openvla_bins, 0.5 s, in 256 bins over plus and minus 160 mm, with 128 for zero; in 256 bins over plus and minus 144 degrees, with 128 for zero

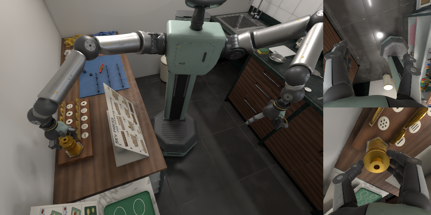R -494 170 809, -5 60 80, 46 -70 55, 60, tips 0 -41 145, 23 30 146, 0 37 147, -23 31 147. L 533 84 837, -4 61 79, -100 -4 -2, 126, tips 0 76 145, 23 -74 147, 0 -74 147, -23 -74 147. Base. Camera 1706, 4 -61 -79

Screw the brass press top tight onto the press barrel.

129 129 127 126 160 170 91 128 128 128 128 128 128 128 128 128 128 128 128 128 128 128 128 128 128 255 128 128 128 128 128 128 128 128 128 128 128 128 128 128 128
